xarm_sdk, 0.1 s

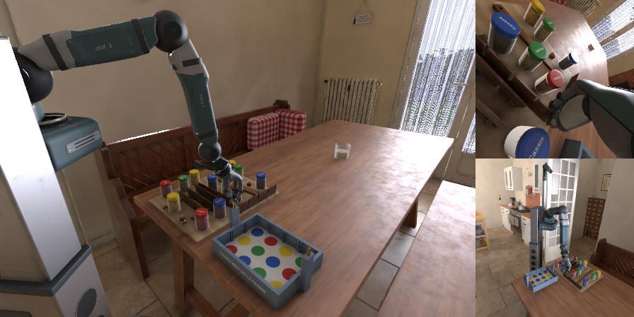R 342 -414 800, -22 -2 -97, 75 -65 -16, 0, tips 15 40 124, 24 54 125, 7 55 125. Base. Camera -438 -516 1303, 92 9 -39, 9 -100 -2
arm.set_servo_cartesian([342.5, -413.6, 799.8, -170.7, 9.0, 50.5])
arm.set_gripper_position(0)
arm.move_thumb(15.2, 39.7, 123.9)
arm.move_index(24.3, 54.3, 125.5)
arm.move_middle(7.0, 54.5, 124.8)
base.move(0.0, 0.0, 0.0)

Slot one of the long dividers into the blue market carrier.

arm.set_servo_cartesian([342.8, -412.7, 825.7, -170.6, 9.0, 50.5])
arm.move_thumb(17.0, 57.6, 116.7)
arm.move_index(22.0, 44.9, 121.6)
arm.move_middle(5.9, 45.9, 120.7)
